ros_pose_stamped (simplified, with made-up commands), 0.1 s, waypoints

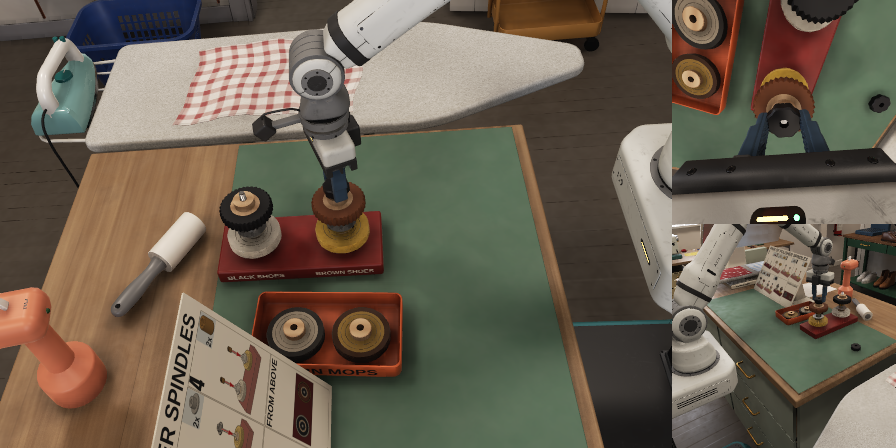R 641 42 174, 0 0 -100, 36 -93 0, 36. Base. Camera 542 739 903, 10 -64 -76, -99 -3 -10
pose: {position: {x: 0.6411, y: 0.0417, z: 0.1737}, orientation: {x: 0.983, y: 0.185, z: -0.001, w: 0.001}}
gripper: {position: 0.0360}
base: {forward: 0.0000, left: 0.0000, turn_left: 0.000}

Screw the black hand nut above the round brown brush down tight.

pose: {position: {x: 0.6403, y: 0.0414, z: 0.1739}, orientation: {x: 0.960, y: -0.281, z: 0.002, w: 0.003}}
gripper: {position: 0.0000}
base: {forward: -0.0008, left: 0.0001, turn_left: -0.001}
